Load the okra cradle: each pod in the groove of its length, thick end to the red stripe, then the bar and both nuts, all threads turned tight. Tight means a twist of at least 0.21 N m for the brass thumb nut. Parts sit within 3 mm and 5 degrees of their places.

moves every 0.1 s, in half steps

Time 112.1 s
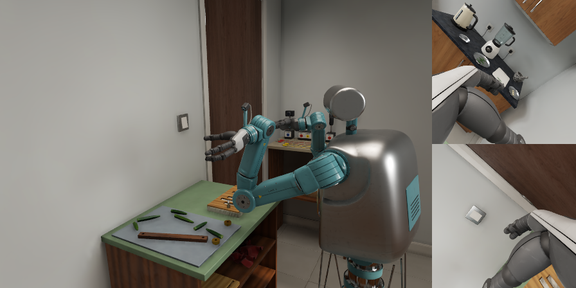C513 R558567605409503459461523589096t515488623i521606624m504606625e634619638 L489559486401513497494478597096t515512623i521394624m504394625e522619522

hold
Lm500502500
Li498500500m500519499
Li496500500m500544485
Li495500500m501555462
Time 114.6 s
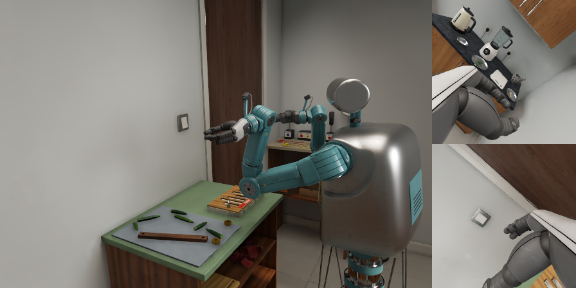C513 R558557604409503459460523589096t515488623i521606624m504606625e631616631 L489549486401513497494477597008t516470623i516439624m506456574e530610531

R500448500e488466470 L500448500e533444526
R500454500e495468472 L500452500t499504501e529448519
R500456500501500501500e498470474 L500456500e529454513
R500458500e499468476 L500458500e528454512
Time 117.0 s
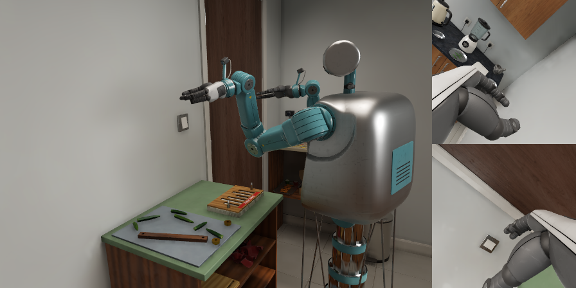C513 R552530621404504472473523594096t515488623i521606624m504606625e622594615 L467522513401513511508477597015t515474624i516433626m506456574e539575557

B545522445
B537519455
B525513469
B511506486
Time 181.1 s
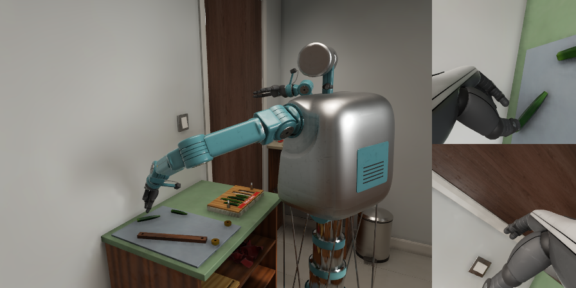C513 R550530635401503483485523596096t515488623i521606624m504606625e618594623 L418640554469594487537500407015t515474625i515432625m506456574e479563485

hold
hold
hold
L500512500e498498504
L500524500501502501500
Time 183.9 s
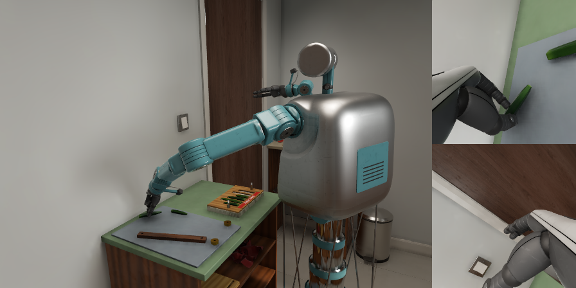C513 R550530635401503483485523596096t515488623i521606624m504606625e618594623 L421646558468594487539501408004t515466624i516439625m507456571e478566488

L555464566500468500500
L558472567500462500500
L556480559500460500500
L557486554500460500500
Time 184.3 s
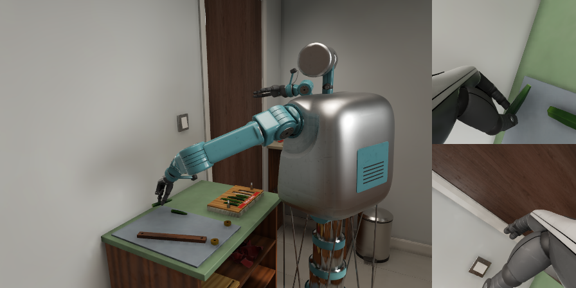C513 R550530635401503484485523596096t515488623i521606624m504606625e618594623 L433640571473594480561501421004t515466624i515439626m507456569e478572494

L555488547500460500500
L554490542500460500500
L554492540500460500500
L554494537500460500500e511528567
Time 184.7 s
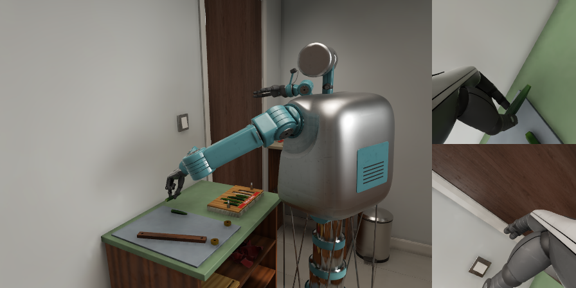C513 R550530635401503484485523596096t515488623i521606624m504606625e618594623 L445638580480594473581501442004t515466624i515439626m507456569e480580506

L553494532500460500500
L552496531497460500500
L553498530497462500500
L552496528500462500500
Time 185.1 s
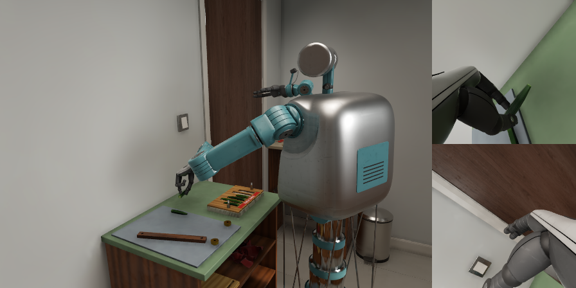C513 R550530635401503484485523596096t515488623i521606624m504606625e618594623 L455637586487594469593501465004t515466624i515439626m507456569e484585520

L553498524500460500500
L553498524500460500500
L555498523499462499500e530510563
L556500524499462499500t500495499m500500499e508474561
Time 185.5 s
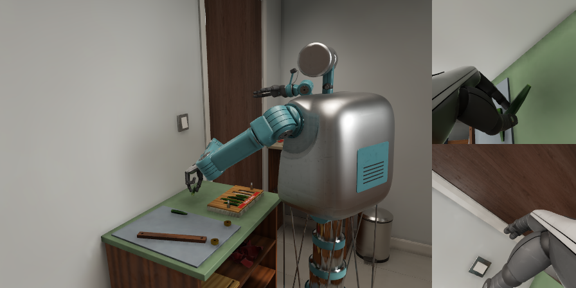C513 R550530635401503484485523596096t515488623i521606624m504606625e618594623 L466636591497594467600501493004t515466624i515439626m507456569e490589533

L556500521500462500500e490434565
L552498517500460500500e490424565
L552498514500458500500e501436562
L558498514500460500500e513452560
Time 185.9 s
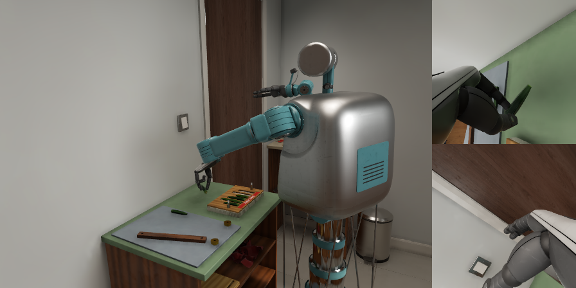C513 R550530635401503484485523596096t515488623i521606624m504606625e618594622 L480636595507594467597501524004t515467625i515439626m507456568e489576547

L560498514500460500500e520462553
L560500514500460497500e526470550
L565502513500460497500e529478545
L568500513501460499500e529486539
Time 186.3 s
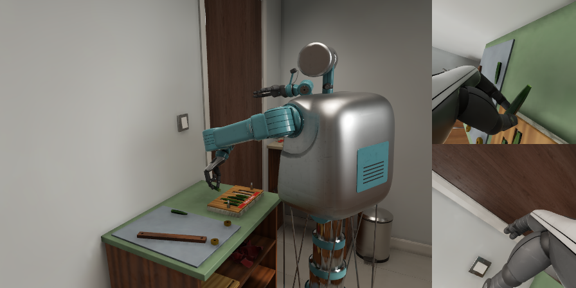C513 R550530635401503484485523596096t515488623i521606624m504606625e618594622 L493636598517594470586501551004t515467625i515439626m507456568e494570558

L572502512500460500500e530492535
L576502510500460500500e530496532
L580504509499462499500e532498528
L585504508500464497500e530490529
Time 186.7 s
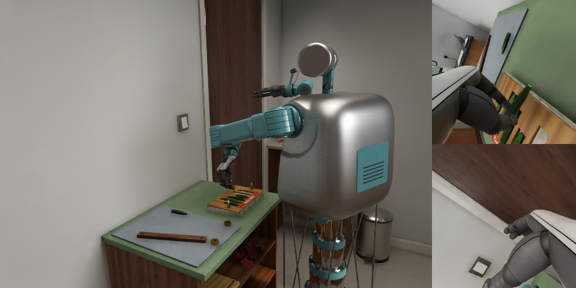C513 R550530635401503484485523596096t515488623i521606624m504606625e618594623 L510637601524594476568501574004t515467625i515439626m507456568e501568565

L579506505501468499500e526486528
L566506503500476500500e521488522
L544506503500486500500e517494515
L520504501e508498509
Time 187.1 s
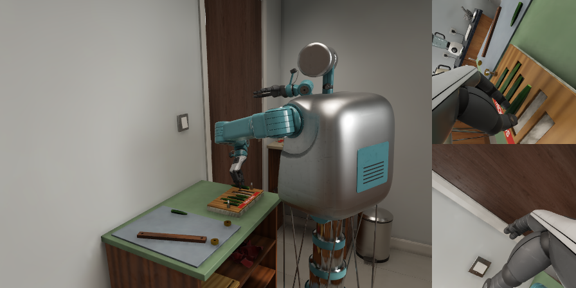C513 R550530635401503483485523596096t515488623i521606624m504606625e618594623 L524638602528594481554501584004t515467625i515439626m507456568e506566569

hold
hold
hold
L500510500497500497500
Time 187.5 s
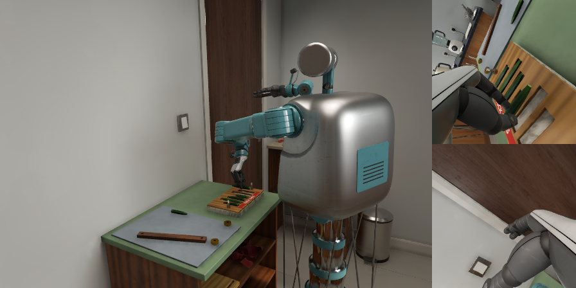C513 R550530635401503483485523596096t515488623i521606624m504606625e618594623 L524638602528594482553501585004t515467625i515439626m507456568e506566569

L501520501e511506503
L503524500e513504507
L501522501e511502506
L500518500e508504503
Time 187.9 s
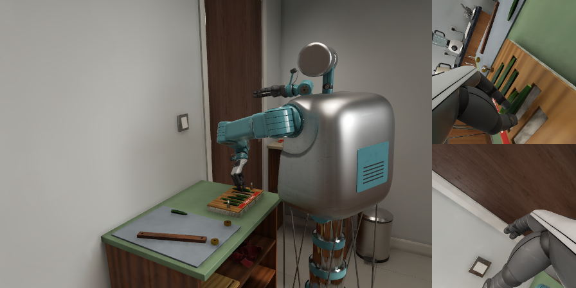C513 R550530635401503483485523596096t515488623i521606624m504606625e618594623 L525642602530593480553501585004t515467625i515439626m507456568e508567571

L500512500
L500506500
hold
hold
Lt500496499i501504499
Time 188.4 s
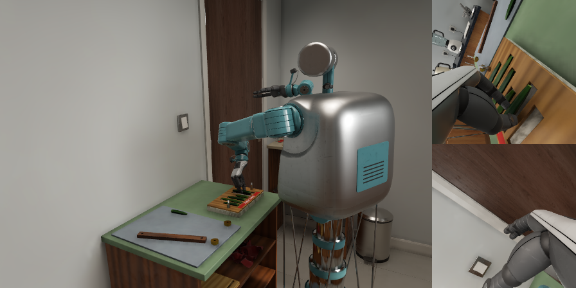C513 R550530635401503483485523596096t515488623i521606624m504606625e618594622 L525644602530593480553501585004t515467625i515439626m507456568e509568571

Lt500499500i500501500
Lt500501500i500499500
Lt500501500i500499500
Lt500502500i500498500
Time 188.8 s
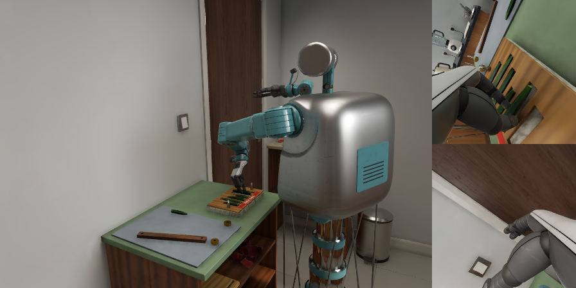C513 R550530635401503483485523596096t515488623i521606624m504606625e618594622 L525644602530593480553501585006t515468625i516438626m507456568e509568571

Lt500502500i499497500
Lt500502500
Li500499500m500500502
Lm500501503
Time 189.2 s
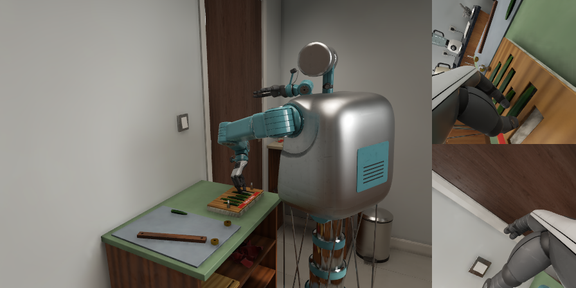C513 R550530635401503483485523596096t515488623i521606624m504606625e618594622 L525644602530593480553501585009t514470625i515436626m507456569e509568571

Lm500501504
Lt501500500
L500496500m500500502
L500488500m500499502
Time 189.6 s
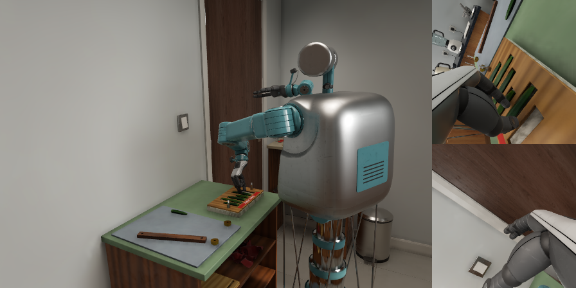C513 R550530635401503483485523596096t515488623i521606624m504606625e618594622 L525644602530593480553501585009t515470625i515436626m507457573e509568571

L500476500
L500468500
L500466500499500499500e489472500
L499468501e493466504
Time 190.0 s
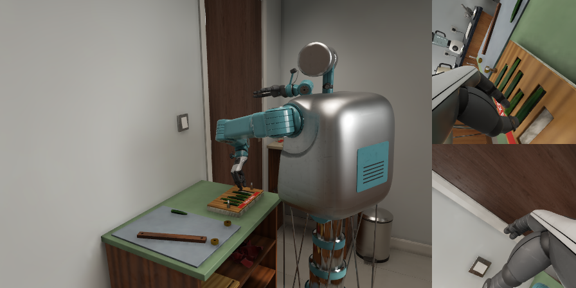C513 R550530635401503483485523596096t515488623i521606624m504606625e618594622 L525638602530593480553501585009t515470625i515436626m507456574e507564570

L500482500e496478501
L500494500e499492499
hold
hold
hold
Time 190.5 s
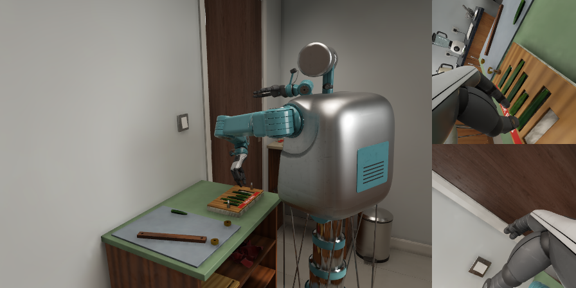C513 R550530635401503483485523596096t515488623i521606624m504606625e618594622 L525635602530593480553501585009t515470625i515436626m507456574e506561571

L483492491500502500500t500504499i500497499
L465484484500506500500
L455484479500518500500
L455490479500532500500t500502500e476470487
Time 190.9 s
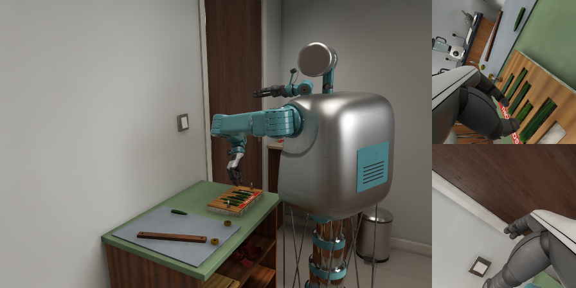C513 R550530635401503483485523596096t515488623i521606624m504606625e618594623 L519633599529593478558501581014t515474624i516433625m507456574e502559568

L457494481500538500500e482464492
L458496482500540500500e482466490
L461498482500540500500
L465498484500540500500
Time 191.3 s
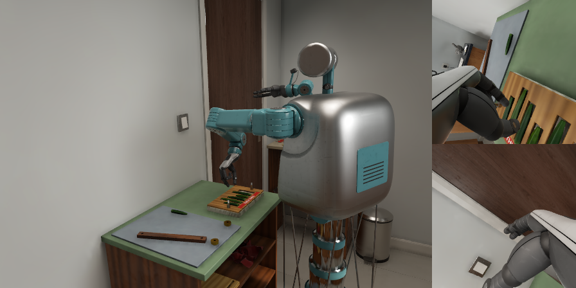C513 R550530635401503483485523596096t515488623i521606624m504606625e618594623 L511632595523593472577500564015t515475624i516433625m507456574e498552566

L468498484501540501500
L469498485501540501500
L469498485500540500500
L471500487500540500500
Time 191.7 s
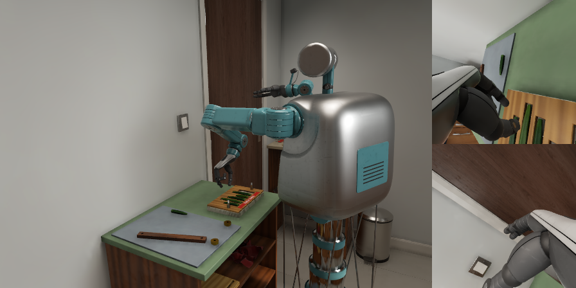C513 R550530635401503483485523596096t515488623i521606624m504606625e618594623 L504632592514594467592500539015t515475624i516433625m507456574e493548561

L472500485500540500500
L473500487500540500500
L473500487500540500500
L473500487500540500500
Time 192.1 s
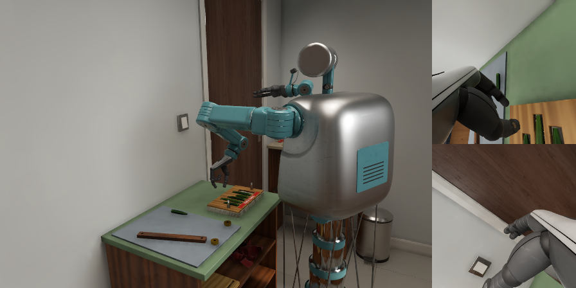C513 R550530635401503483485523596096t515488623i521606624m504606625e618594623 L496632588502594465600500507015t515475624i516433625m507456574e489545556

L475500485501538501500
L475500485501538501500e474498461
L475502485500540500500e470510454
L475502485500540500500e469514447
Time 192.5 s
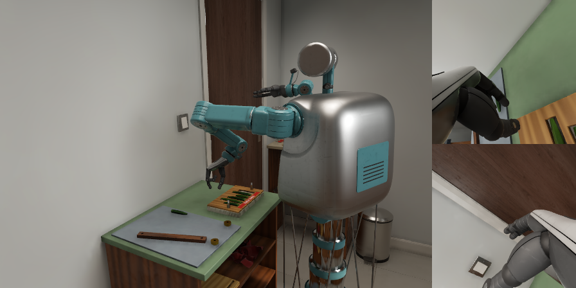C513 R550530635401503483485523596096t515488623i521606624m504606625e618594623 L491632585492594466598501478015t515475624i516433625m507456574e483544548

L476502487500540500500e469518441
L476502487500540500500e470518437
L475504485500540500500e473520434
L475502485500540500500e475520427
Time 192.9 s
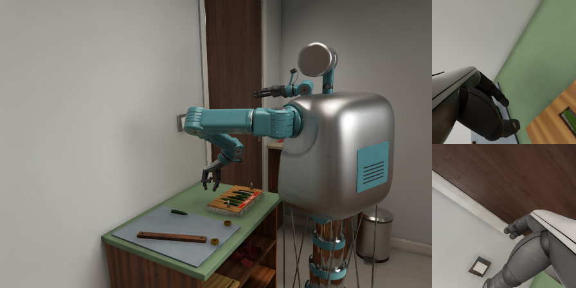C513 R550530635401503483485523596096t515488623i521606624m504606625e618594623 L485632583482594470587500451015t515475624i516433625m507456574e477548536

L475502485500540500500e479516426
L475502485500540500500e482512423
L475502485501540499500e488506426
L474504484501540499500e491506421
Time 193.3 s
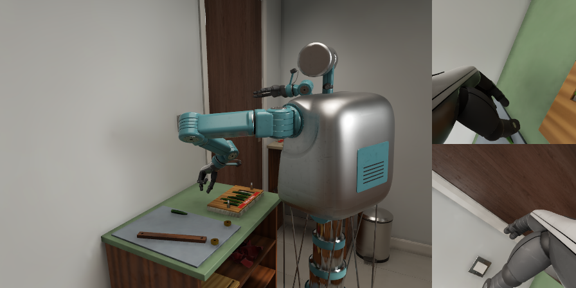C513 R550530635401503483485523596096t515488623i521606624m504606625e618594623 L479633580475594476569500427015t515475624i516433625m507456574e473551520

L472502485501540501500e495508419
L474504484500540500500e499506424
L474504484500540500500e503504425
L471504484500540500500e506502425
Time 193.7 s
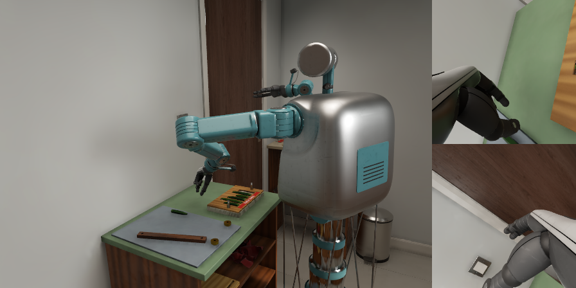C513 R550530635401503483485523596096t515488623i521606624m504606625e618594623 L474633577469594485545500411015t515475624i516433625m507456574e473552504

L471504484501540499500
L471504484501540499500
L469504482500540500500
L469506482500540500500
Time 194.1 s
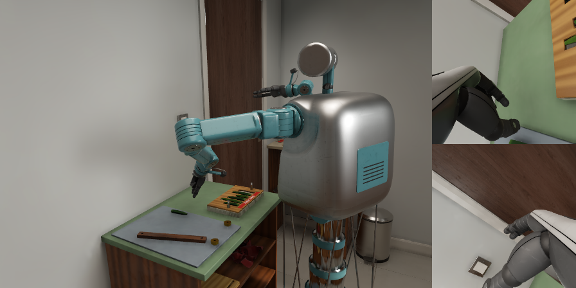C513 R550530635401503483485523596096t515488623i521606624m504606625e618594623 L467634574466594495517501401015t515475624i516433625m507456574e475551491

L468508481500540500500
L468510481500538500500
L469508482500536500500e508500479
L471508484499532499500e505500487
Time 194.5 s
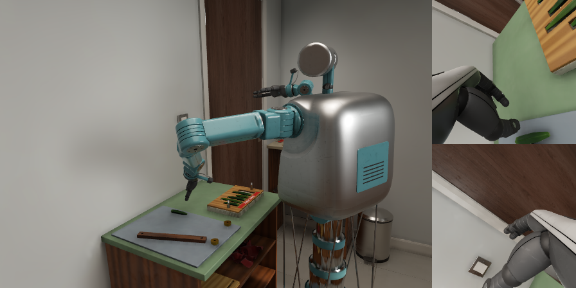C513 R550530635401503483485523596096t515488623i521606624m504606625e618594623 L461636570466594504489501401015t515475624i516433625m507456574e477551485

L472508485499528499500
L475508488500526500500
L475510488501522501500
L475510488500520500500
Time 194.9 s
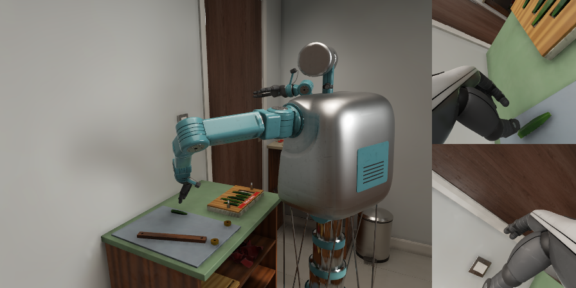C513 R550530635401503483485523596096t515488623i521606624m504606625e618594622 L455638568468594510471501404015t515475624i516433625m507456574e477550485

L478514488500520500500
L479516490500520500500
L485512493500516500500
L493504498
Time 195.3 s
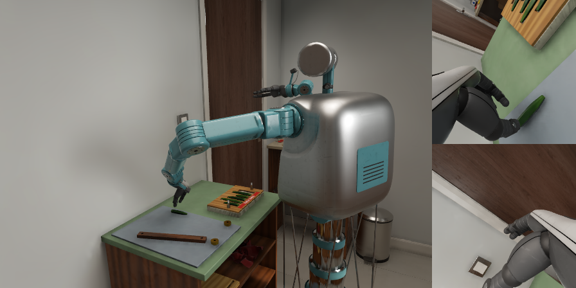C513 R550530635401503483485523596096t515488623i521606624m504606625e618594622 L450641565470594514459501409015t515475624i516433625m507456574e477552486

hold
hold
L501512499
L501524499501502501500
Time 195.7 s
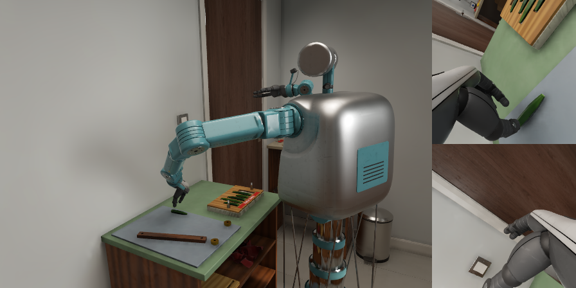C513 R550530635401503483485523596096t515488623i521606624m504606625e618594622 L450641565470594515458501409015t515475624i516433625m507456574e476553486

L500532500
L501532501500502500500
L501528501499502501500
L500524500
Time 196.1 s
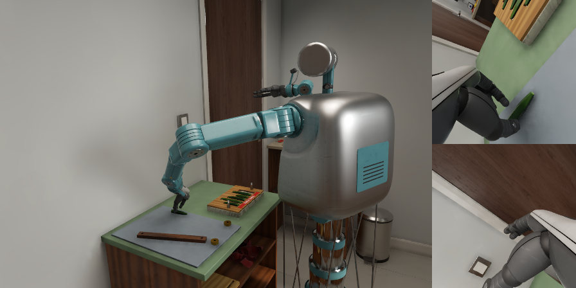C513 R550530635401503483485523596096t515488623i521606624m504606625e618594622 L451648566469594515457501410015t515475624i516433625m507456574e476556489

L500516500500500500500
L500510500
hold
L500502500e503508494
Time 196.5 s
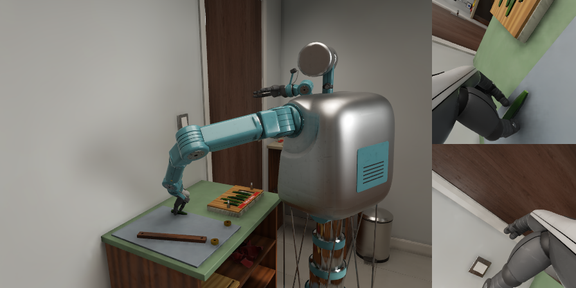C513 R550530635401503483485523596096t515488623i521606624m504606625e618594622 L450650566469594515457501410015t515475624i516433625m507456574e476557490

hold
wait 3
L500502500
hold
hold
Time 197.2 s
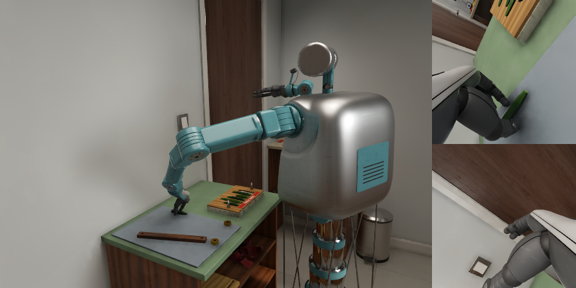C513 R550530635401503483485523596096t515488623i521606624m504606625e618594622 L450651566469594515457501410015t515475624i516433625m507456574e476558489

hold
Lt500495500i500503500
hold
Li499503500
Lt501496500i500503500
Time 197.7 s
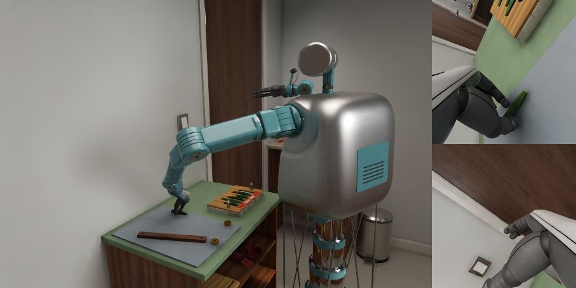C513 R550530635401503483485523596096t515488623i521606624m504606625e618594622 L450651566469594515457501410010t515470624i515436625m507456574e476558489

Li500504500
Lt500496500
Lt500496500i500504500
Lt500496500i500502500
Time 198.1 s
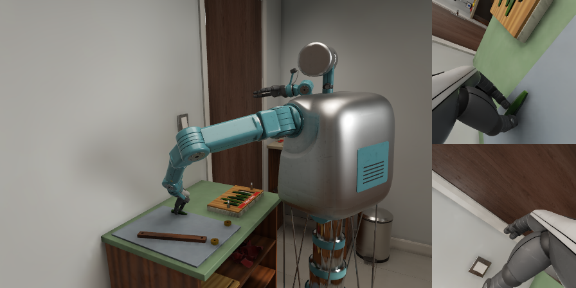C513 R550530635401503483485523596096t515488623i521606624m504606625e618594622 L450651566469594515457501410005t515468625i515439626m507456574e476558489

Lt501498499i501503499m500500499
Lt501497499m500500497
Lt501496499i501505499
Lt501495499m500500497e503508494
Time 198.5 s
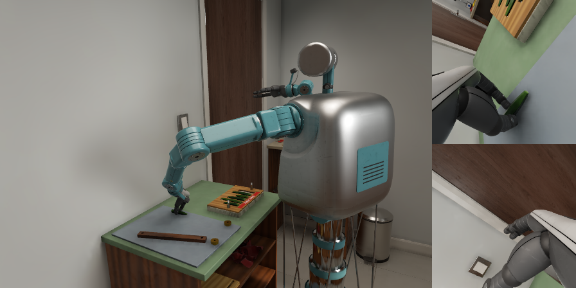C513 R550530635401503483485523596096t515488623i521606624m504606625e618594622 L450651566469594515457501410005t515467624i516439625m507456572e476558489

Lm500500497
Le506514489
L500502500
Le507514487
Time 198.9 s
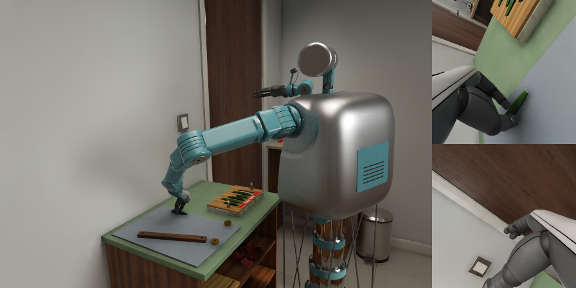C513 R550530635401503483485523596096t515488623i521606624m504606625e618594623 L450651566469594515457501410004t515467624i516440626m507456569e477561488

hold
Le506514492
L501500501
L508486503500498500500e505500487
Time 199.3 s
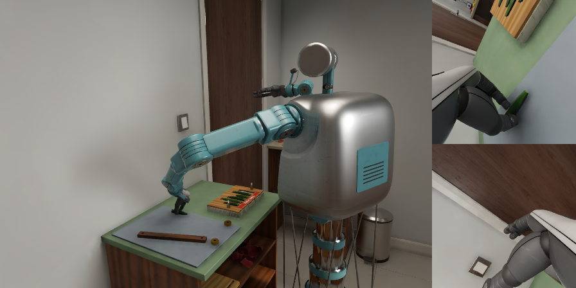C513 R550530635401503483485523596096t515488623i521606624m504606625e618594623 L451650566469594515457500410004t515467624i516440626m507456569e478563486

L515468507500494500500
L522466512500488500500
L528472515500482500500
L533480518500476500500
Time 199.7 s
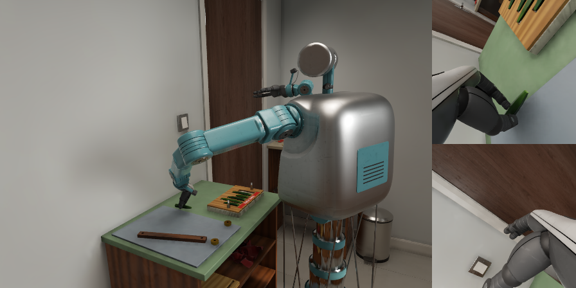C513 R550530635401503483485523596096t515488623i521606624m504606625e618594623 L456644568468594512466500406004t515467624i516440626m507456569e478560484

L532484519501474499500
L531486518501474499500
L531488518500472500500
L533488518500468500500
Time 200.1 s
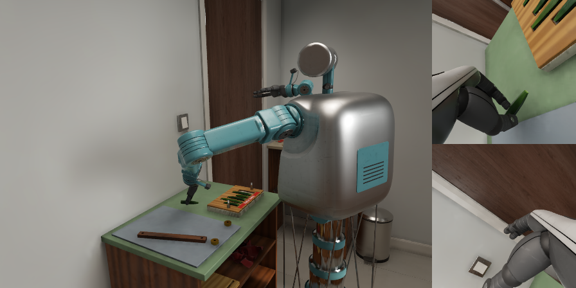C513 R550530635401503483485523596096t515488623i521606624m504606625e618594623 L463641571466594505485500401004t515467624i516440626m507456569e478559483

L535488522500462500500
L535490522500460500500
L535490522501460501500
L532492519503460500500
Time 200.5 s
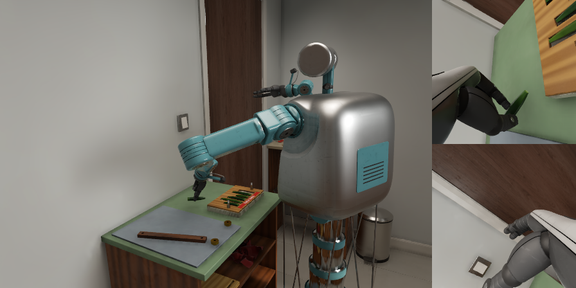C513 R550530635401503483485523596096t515488623i521606624m504606625e618594623 L470639576465594496513501401004t515467624i516440626m507456569e478565487

L532494519501460499500
L532494519500462500500
L531494518499462501500
L528496518500462500500
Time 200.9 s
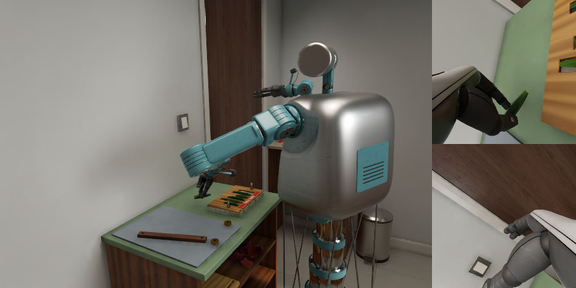C513 R550530635401503484485523596096t515488623i521606624m504606625e618594623 L477638579468594487541501409004t515467624i516440626m507456569e479573494

L528496518500460500500
L529496516500460500500
L529496516499462501500
L528496518499462501500e515534563
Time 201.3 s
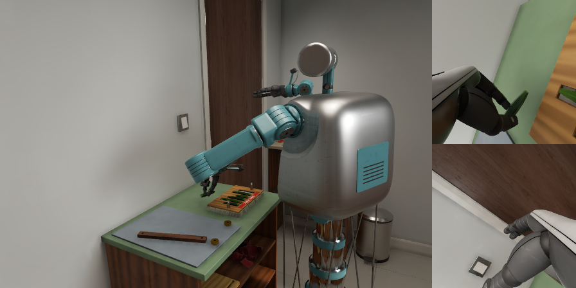C513 R550530635401503484485523596096t515488623i521606624m504606625e618594623 L483637582473594479565501424004t515467624i516440626m507456569e481582505

L528498518499462499500
L526498516500462500500
L528498515500462500500
L528498515500462500500
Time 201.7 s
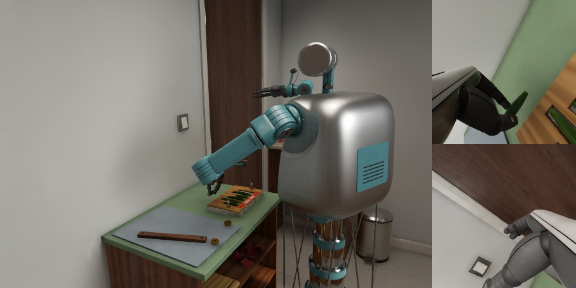C513 R550530635401503484485523596096t515488623i521606624m504606625e618594622 L489636585481594472583501445004t515467624i516440626m507456569e486589518

L528498518499462499500e524516563
L529500519499462499500e497468578
L528500518500462500500e479424589
L522498515499460501500e484416584
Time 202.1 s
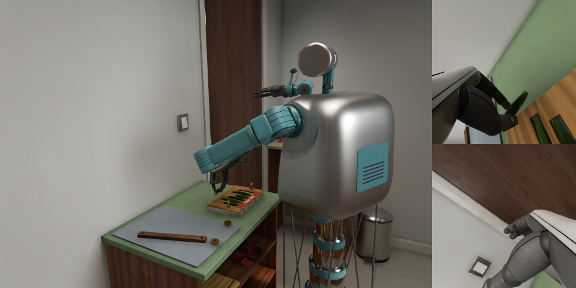C513 R550530635401503484485523596096t515488623i521606624m504606625e618594623 L495637589489594468595501470004t515467624i516440626m507456569e486584533

L524496513500460500500e499432578
L527496513500460500500e511450567
L527498513500460500500e518462560
L526498516500462500500e523472553
